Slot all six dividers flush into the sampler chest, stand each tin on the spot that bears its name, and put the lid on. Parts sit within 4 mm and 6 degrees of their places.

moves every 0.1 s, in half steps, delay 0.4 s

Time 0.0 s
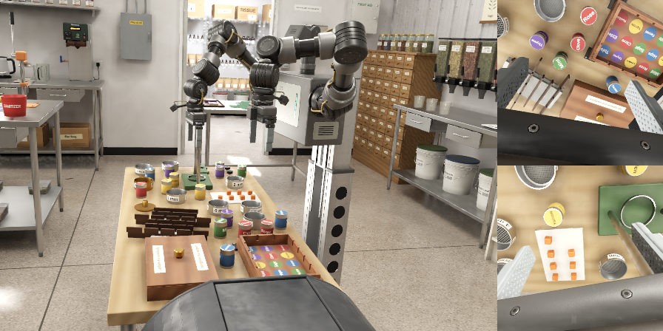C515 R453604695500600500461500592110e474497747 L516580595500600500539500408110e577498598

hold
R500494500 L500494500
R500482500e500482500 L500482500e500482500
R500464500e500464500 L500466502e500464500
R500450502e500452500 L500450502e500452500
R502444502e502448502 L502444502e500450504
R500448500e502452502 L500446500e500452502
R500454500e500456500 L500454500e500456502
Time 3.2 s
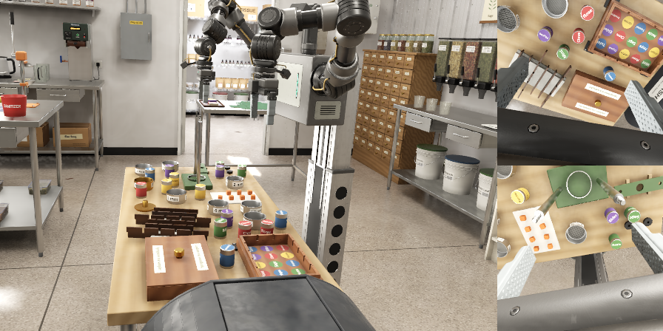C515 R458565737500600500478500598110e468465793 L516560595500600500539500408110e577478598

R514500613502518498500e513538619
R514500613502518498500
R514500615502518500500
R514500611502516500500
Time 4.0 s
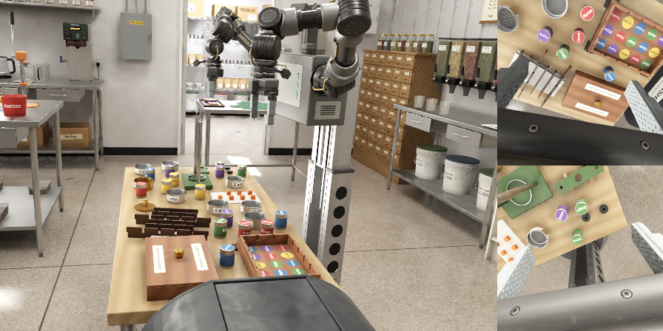C515 R464565781500600499503501600110e471478838 L516560595500600500539500408110e577478598

Re515488504
hold
hold
hold
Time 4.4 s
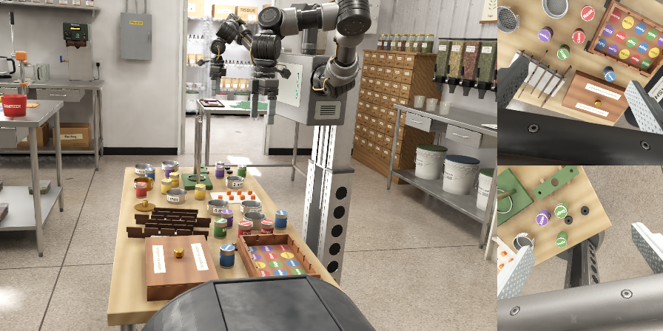C515 R466565797500600499509501600110e481484855 L516560596500600500539500408110e577478598

hold
hold
B500500495
B500500487
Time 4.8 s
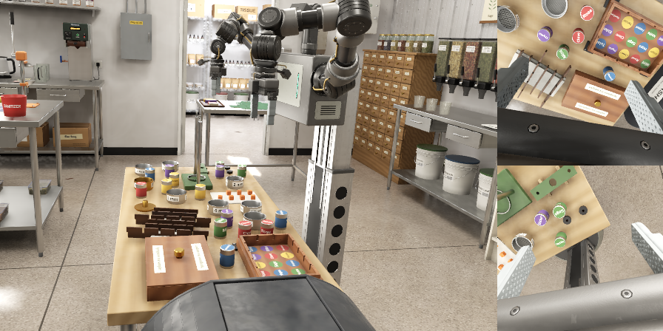C515 R466565797501600500510500600110e483482856 L516560595500600500539500408110e577478598

B500500478
Re508490499 L496498502 B500500469
R500502504 B500500460
Re508490499 B500500453
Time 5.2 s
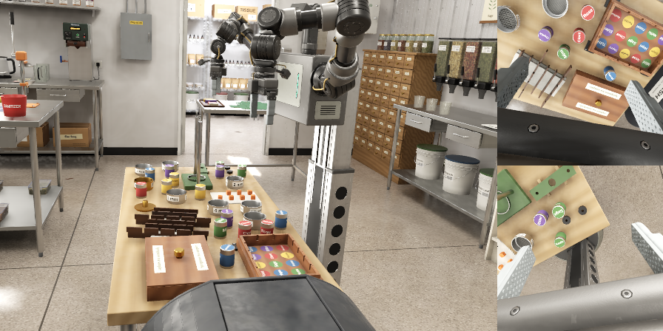C515 R467565798500600500511500599110e483482856 L515560596500600500538500408110e576478598

R502500502 L500500502 B500500446
B500500439
Re506494499 B500500432
R500500502 L498498502 B500500428
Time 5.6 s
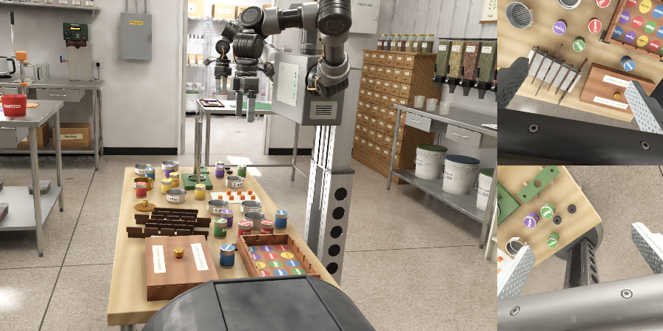C515 R473565809501600500521500598110e495481864 L500560603500600500529500404110e563478598

B500500424
B500500422
B500500420
R502500500e504494498 B500500418
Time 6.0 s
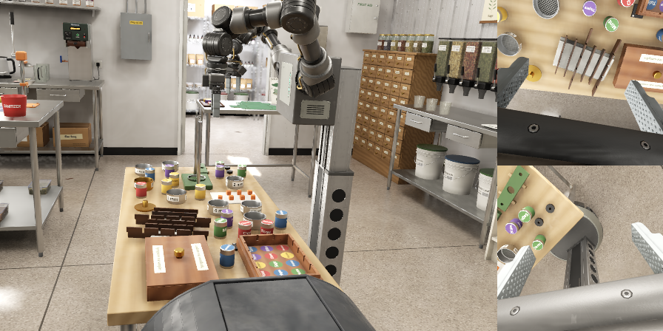C515 R490565830500600500541500591110e527480879 L471560623500600500507500400110e530478606

B500500419
B500500419
B500500421
B500500425
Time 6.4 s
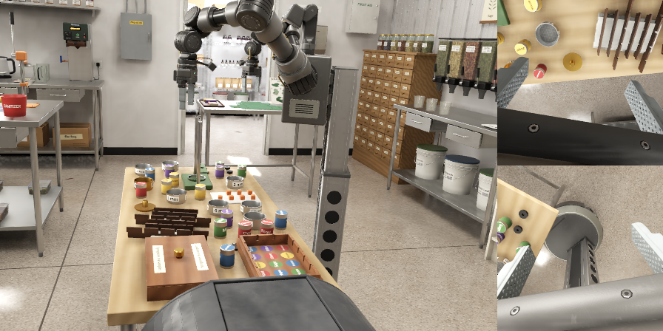C515 R511565846500600500560500580110e552480885 L449560648500600500486500401110e506478616

B500500428
B500500434
B500500440
B500500446
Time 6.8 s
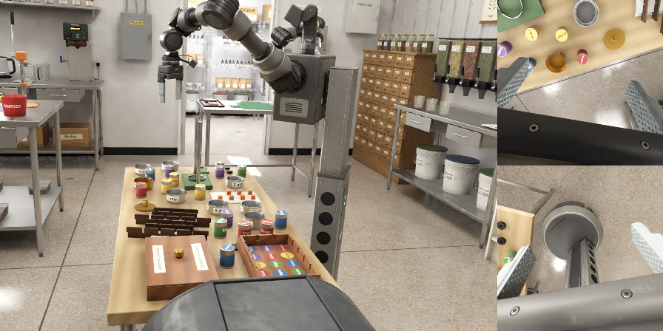C515 R538565859500600500577500564110e588479887 L430560681500600500463500407110e478478637

Re499506506 B500500454
R498498500 B500500462
R498500500 L502500498 B500500471
R498500498e499508506 L500502496 B500500479
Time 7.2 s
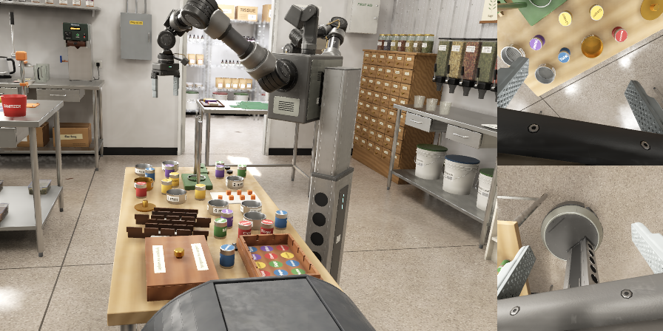C515 R562565865500600499588500548110e617479881 L421560711500600500446500416110e459478659

Re499510508 B500500488
R498498498e499516512 L500500496 B498500496
B488500500
B473500501
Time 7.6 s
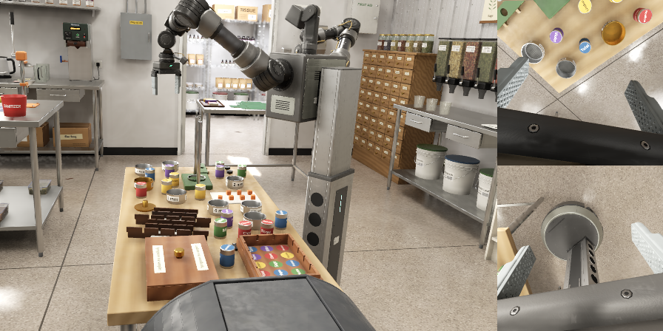C515 R575565866500600499593500538110e633480876 L419560728500600500437500422110e450478674

B459500501
R513496490502500502500 B449500501
B444500501
R503498496 B446500501
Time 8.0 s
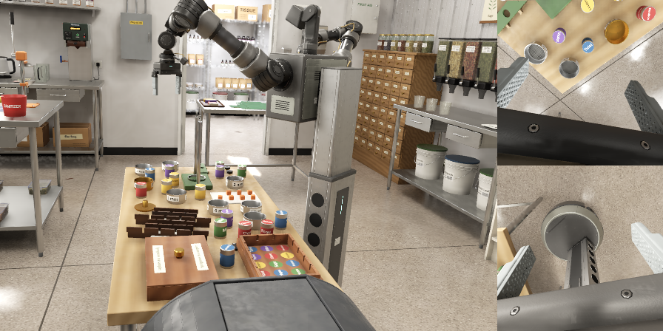C515 R578565864501600499593500537110e638482876 L420561728500600500436500423110e450478675

B453500501
B464500501
B479500500
B493500504
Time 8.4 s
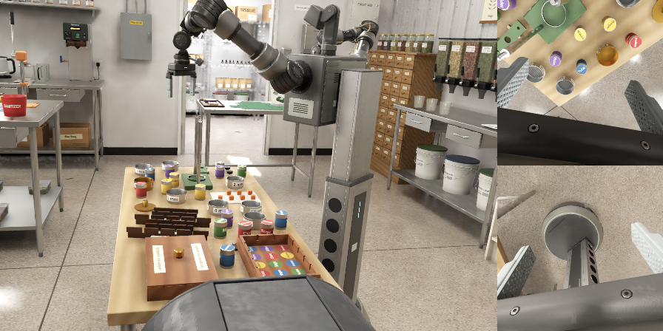C515 R596565848500600500593500537110e653482863 L439559712500600500436500423110e466478661

B500500516
B501500533
Re499492494 L496502497 B501500549
R499496494 B500500560
